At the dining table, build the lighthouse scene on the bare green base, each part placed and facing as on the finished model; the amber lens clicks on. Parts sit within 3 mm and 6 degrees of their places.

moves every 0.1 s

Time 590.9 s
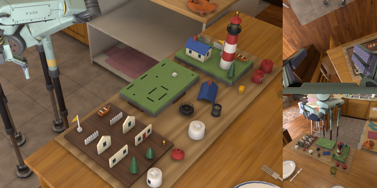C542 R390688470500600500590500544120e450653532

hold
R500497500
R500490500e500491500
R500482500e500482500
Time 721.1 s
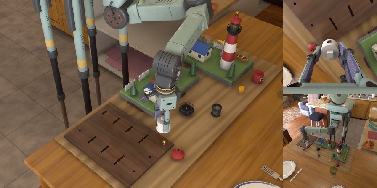C542 R520721460501600499481501598047e552660542

R512482563502521500500
R512481564501522501500
R512481565501522501500
R512482563501521500500
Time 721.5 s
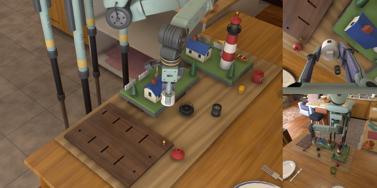C542 R524713486500600499510501599047e560657566

R512482563502522500500
R512482564501522500500
R512482563501522501500
R512482563501521501500
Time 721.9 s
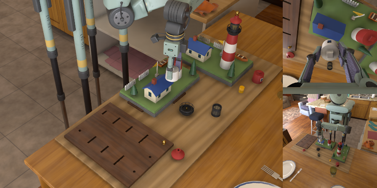C542 R529706512500600499540501592047e562659592

R513483564502522500500e489505566
R512488563501522500500e481501567
R511494560501522500500e474498567
R508504544501517500500e479503550
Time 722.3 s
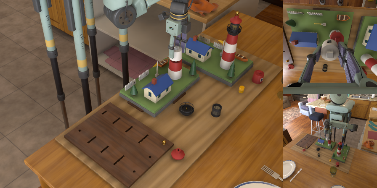C542 R534702536500600499565500576047e555661619

R505512528501512500500e484503533
R502511512e492501515
R501504504501502500500
hold
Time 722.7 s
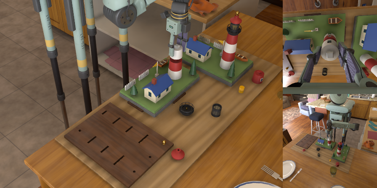C542 R535705541500600500571500571047e551662628

hold
R500500500
R500502500
R500505500
R500506500
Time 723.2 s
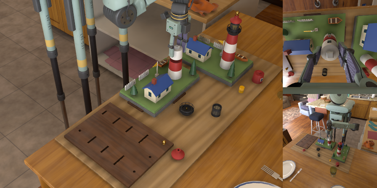C542 R535706541500600500571500571047e551662628

R500506500
R500505500
R500505500
R500505500
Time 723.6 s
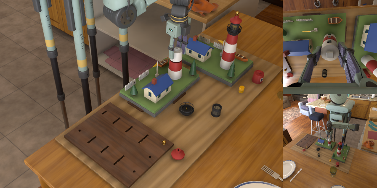C542 R535709541500600500571500571047e552664628

R500505500
R500504500
hold
hold
R500500500500500500512
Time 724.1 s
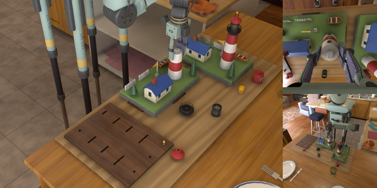C542 R535710541500600500571500571047e552664628

hold
hold
hold
hold
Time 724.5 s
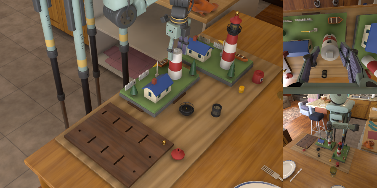C542 R535710541500600500571500571059e552664628

hold
R500492500
R500484500
R500477500
R502475499
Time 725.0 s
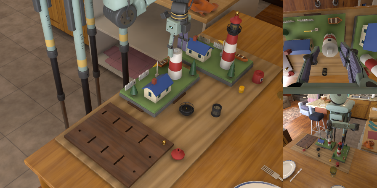C542 R535704541500600500571500571059e551662628

R509477492500498500500
R518481484500495500500e502485486
R528487475500493500500e505485479
R535490470500491500503e508488473
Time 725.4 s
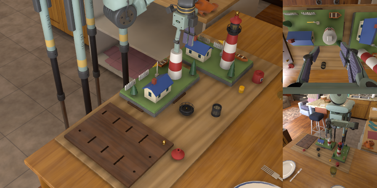C542 R541696535500600500566500575059e552656622

R538493467500490500500e509490471
R535495470500490500500
R527499477499493499500
R517503485499496499500
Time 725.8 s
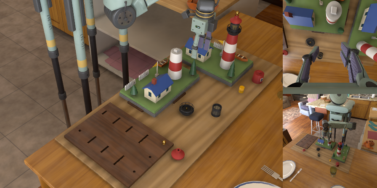C542 R555694523499600501556500583062e556653611

R509504492
hold
hold
hold
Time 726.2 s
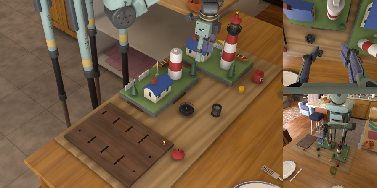C542 R557695521500600500555500583062e556654609

B501502500
B506507500
B512516500
B518525500
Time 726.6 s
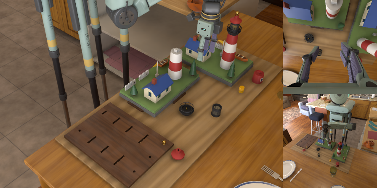C542 R560695522500600500555500583062e560654610

B523532500
B527537500
B529539499
B529540499
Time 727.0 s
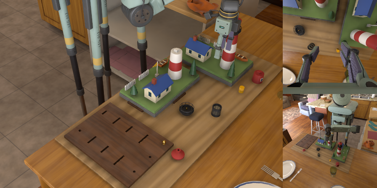C542 R578695526500600500555500583062e577654614

B528538499
B525534500
B521528500
B516521500
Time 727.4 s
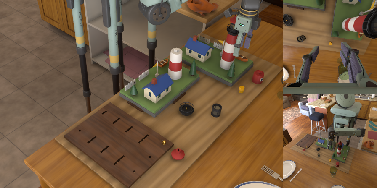C542 R595695530500600500555500583062e594654618

B509512500
hold
hold
hold
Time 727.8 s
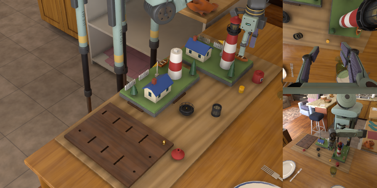C542 R599695530500600500555500583062e598654619

hold
hold
hold
R509498504500499500500
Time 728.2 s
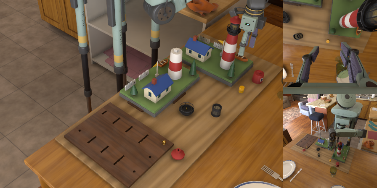C542 R599695530500600500555500583062e598654618

R521498509500497500500
R535507515500494500500
R542521518500492500500
R542537518500490500500
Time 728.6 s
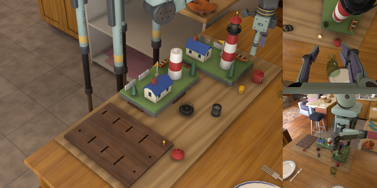C542 R613700537500600500548500588062e598657623

R533548515500490500500
R525555512500490500500
R517554508500491499500
R511544505500493499500
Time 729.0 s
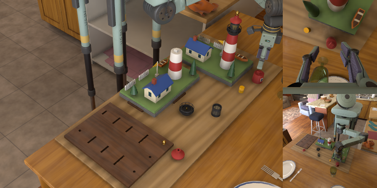C542 R623721541499600500536500593062e599668627

R507531503500495499500
R503516501
R501506500500499500500
R500500500
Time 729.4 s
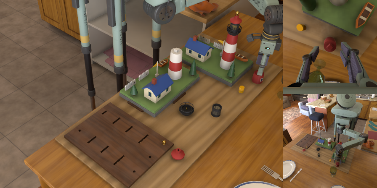C542 R624727541500600500532500595062e600672628

hold
hold
hold
R500511500
R500522500
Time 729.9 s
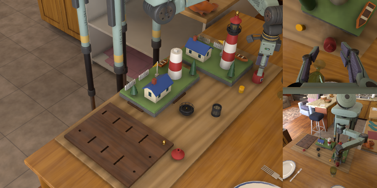C542 R624730542500600500532500595062e600673628

R500528500
R500525500
R500516500
hold
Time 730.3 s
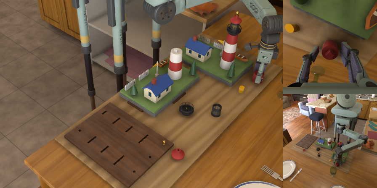C542 R624739541499600500532500595062e601677629

hold
R500499500500500500476
hold
hold
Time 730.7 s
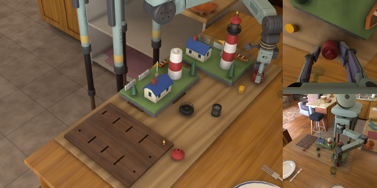C542 R624738541499600500532500595050e601677629

hold
hold
hold
hold
R500500500500500500495
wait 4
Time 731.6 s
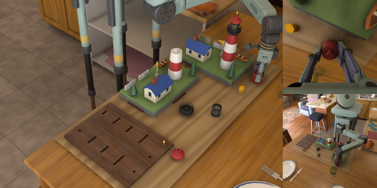C542 R624738541499600500532500595042e601677629

R500496500
R501491500500499500500
R502484502500490500500
R502479504500479500500
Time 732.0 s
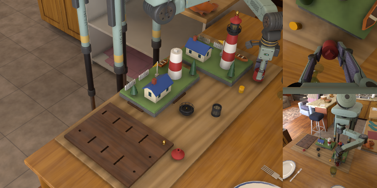C542 R624734542499600500524500597042e600676629

R503474506500469500500
R503471507500465500500
R503470507500464500500
R503469507500464500500
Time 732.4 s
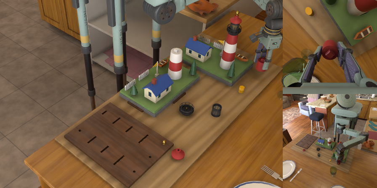C542 R626722545500600500476500597042e598668630

R504470507500464500500e491474502
R504470507500463500500
R503470507500463500500
R503470507500464500500
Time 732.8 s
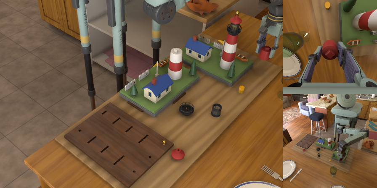C542 R627710548500600500431500572042e594658631

R503471507500464500500e494486501
R504470506500464500500e496492501
R504471506500464500500e495488499
R504470507500463500500e492483498
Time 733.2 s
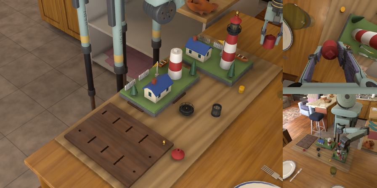C542 R629698550500600500404500528042e592652632

R503471507500464500500e495490499
R503473507500466500500e496492499
R502478505501472501500
R502483504501479500500
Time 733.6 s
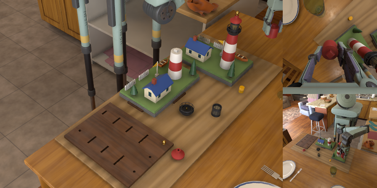C542 R630687553500600500401500485042e589647631

R501492502500489500500
hold
R500500500
R500500500500500500500
hold
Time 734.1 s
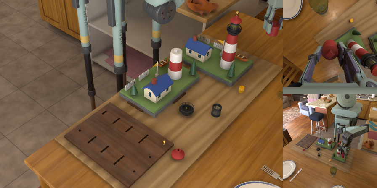C542 R630686553500600500402500478042e588645631

R500500500e505509500
Re511518499
Re513522499
hold
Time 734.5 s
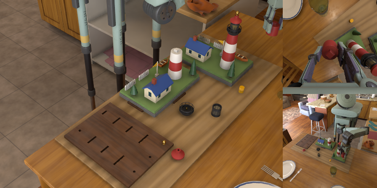C542 R630686553500600500402500478042e592651631

hold
hold
B499499500
B498495500
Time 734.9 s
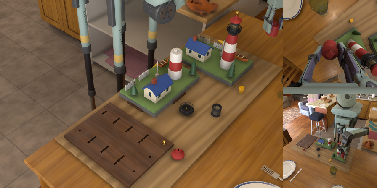C542 R630686553500600500402500478042e592652631

B497490500
B495485500
B493481500
B491476500
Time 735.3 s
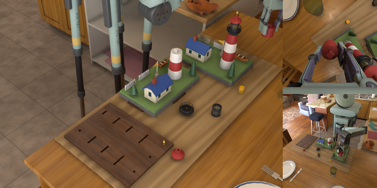C542 R624686550500600500402500478042e587652628

B490472500
B488468500
B487465500
B486461500
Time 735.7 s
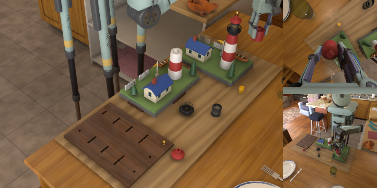C542 R613686544500600500402500478042e575652621

B485459500
B484456500
B484455500
B484454500
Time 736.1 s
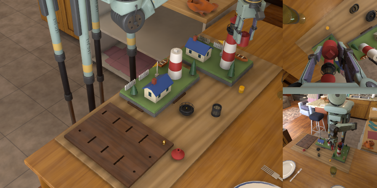C542 R597686535500600500402500478042e559652612

B483454500
B483454500
B484455499
B484457499
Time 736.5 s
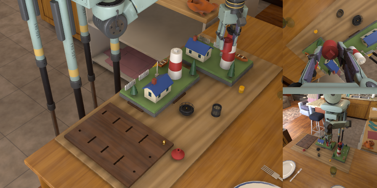C542 R577686524500600500402500478042e541652602

B485459500
B486461500
B487463500
B488467500
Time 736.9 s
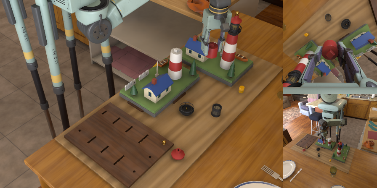C542 R562686515500600500402500478042e527652594

B489470500
B491475500
B492479500
B494485500
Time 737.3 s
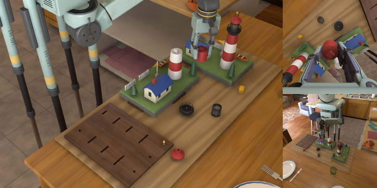C542 R553686510500600500402500478042e516652588

B496490500
B498495500
hold
hold
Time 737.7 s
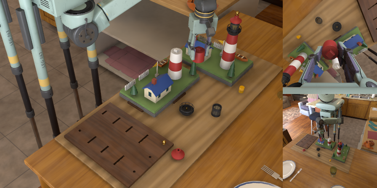C542 R551686510500600500402500478042e514652587

R497498506500494500500
R494496512500486500500
R490497520500477500500
R488501524500470500500
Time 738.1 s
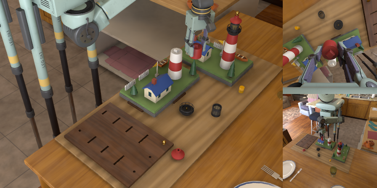C542 R549685515500600500410500456042e511650591

R487505526500466500500e483500526
R487506525500465500500e486507525
R487508525500465501500e484506525
R487508525500466501500e483504523
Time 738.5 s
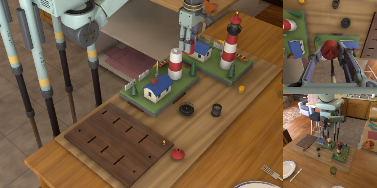C542 R543688526500600500441500419042e504651602

R487508525500465501500e480502523
R487508525500465500500e481505522
R487510526500465501500e479503522
R488510524500467501500e478500520
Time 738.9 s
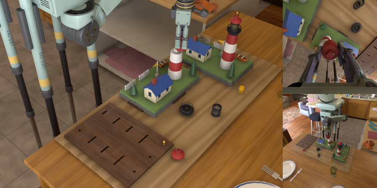C542 R538692536500600499487499401042e495653611

R490510519500474501500
R492509514501482500500
R496506508501491500500
R498502503
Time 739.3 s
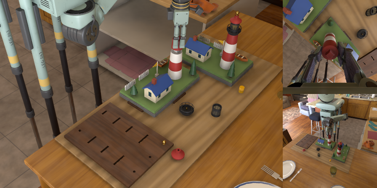C542 R535695541500600500509500400042e489652616

R500500501500499500500
hold
hold
hold
R500502500500502500500
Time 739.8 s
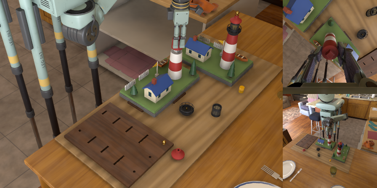C542 R535695541500600500510500400042e488652616

R500505500
R500506500499502500500
R500506500
R500505500
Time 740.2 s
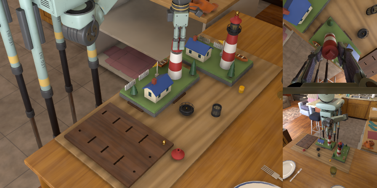C542 R535697541500600499507499400042e489654617

R500505500
R500505500
R500505500
hold
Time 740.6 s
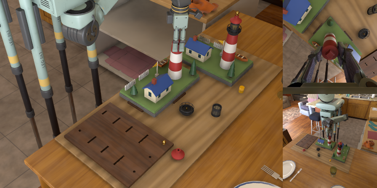C542 R535699541500600499507499400042e489654618

hold
R500500500
hold
R500500500500500500512
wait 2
